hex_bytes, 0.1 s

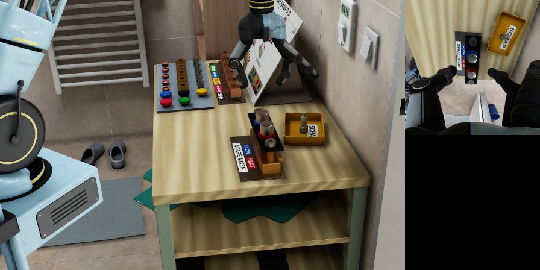R 122 515 1238, 0 100 1, 100 0 7, 69, tips 0 -47 176, 30 122 159, 0 45 178, -30 125 156. Camera 724, -3 47 88, 100 6 0

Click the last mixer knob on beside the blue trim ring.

done
